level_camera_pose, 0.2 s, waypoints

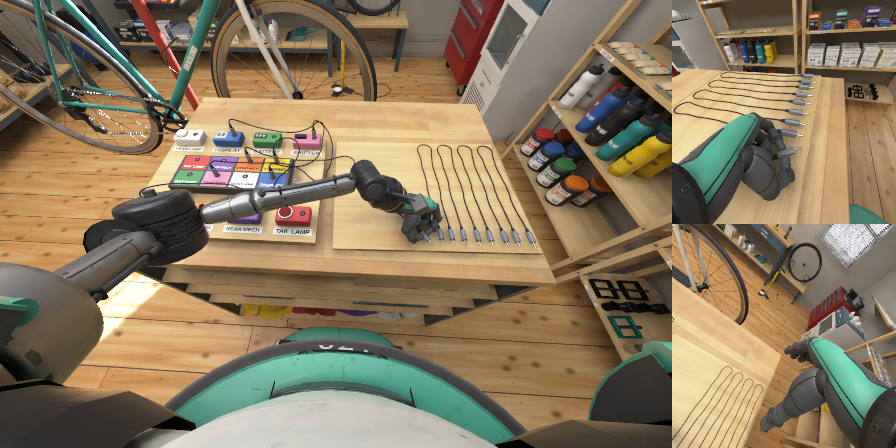R 327 42 436, 0 100 0, 5 0 100, 96, tips 15 -12 123, 21 106 124, 4 106 125, -13 107 122, -28 104 102. L 203 468 241, 27 87 -41, -84 0 -55, 1, tips 18 -35 105, 19 -57 107, 7 -44 64, -10 -41 57, -21 -41 52. Base. Head 3 53. Camera 472, 0 86 51, 100 1 0
R582510359500600500505500600096t500500500i500500500m500500500r500500500l500500500 L551617310527587459416500445001t500500500i500500500m500500500r500500500l500500500 B500500500 E500500

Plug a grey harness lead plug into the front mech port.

Lt501489495i502512494m500500499r499498499l501500500
